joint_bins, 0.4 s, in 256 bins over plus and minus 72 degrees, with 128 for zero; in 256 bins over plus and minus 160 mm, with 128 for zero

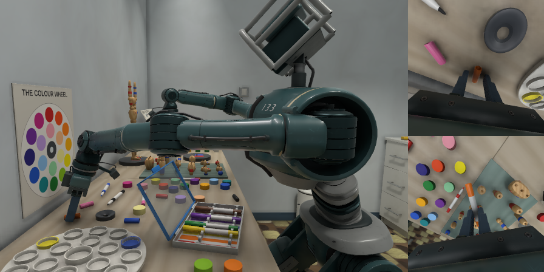R joints 119 74 -110 99 99 -97 -26, 423 -416 145, 0 0 -100, 77 -64 0, 11. L joints 89 -7 -106 34 -93 72 -116, 651 13 16, 29 11 -95, -33 94 1, 34. Torso joints 273. Base. Camera 289 728 331, -1 -99 -13, -100 1 1

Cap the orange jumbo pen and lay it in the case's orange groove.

128 128 128 128 128 128 128 0 128 129 128 130 128 128 128 1 128 128 128 128
